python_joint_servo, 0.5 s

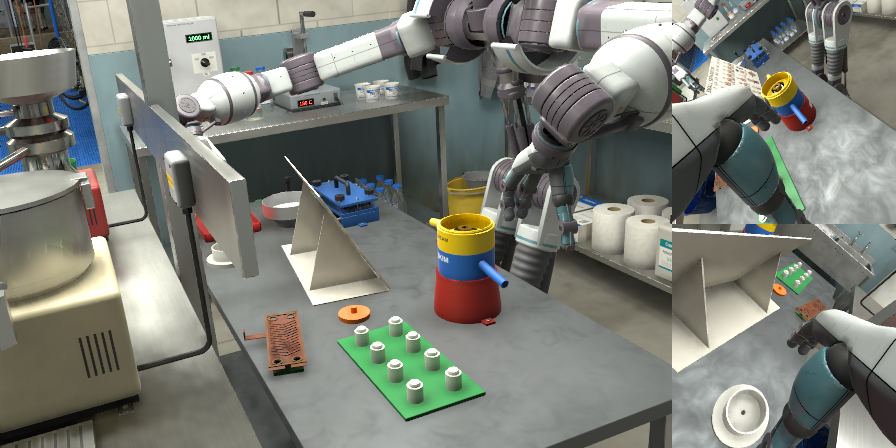R joints 81 43 -73 69 112 -77 -79, 753 -247 189, -1 1 -100, -14 99 1, 119, tips 22 -22 148, 30 138 149, 6 138 150. L joints 117 93 -109 84 125 -97 -108, 425 682 305, 0 0 -100, 17 99 0, 119, tips 21 22 147, 30 -137 149, 5 -138 150. Torso joints 543. Base. Camera 1121 1533 716, -35 -88 -34, -91 40 -9
right.servo_j([1.420, 0.748, -1.278, 1.209, 1.949, -1.350, -1.377])
right.gripper.move(0.119)
right.move_thumb(0.022, -0.022, 0.148)
right.move_index(0.030, 0.138, 0.149)
right.move_middle(0.006, 0.138, 0.150)
left.servo_j([2.037, 1.628, -1.901, 1.475, 2.180, -1.685, -1.884])
left.gripper.move(0.119)
left.move_thumb(0.021, 0.022, 0.147)
left.move_index(0.030, -0.137, 0.149)
left.move_middle(0.005, -0.138, 0.150)
torso.move(0.543)
base.move(0.000, 0.000, 0.000)

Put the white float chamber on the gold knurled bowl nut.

right.servo_j([1.360, 0.709, -1.287, 1.115, 1.934, -1.310, -1.468])
right.move_middle(0.006, 0.138, 0.151)
left.servo_j([2.035, 1.628, -1.902, 1.474, 2.181, -1.685, -1.885])
left.move_thumb(0.021, 0.022, 0.148)
left.move_middle(0.006, -0.138, 0.150)
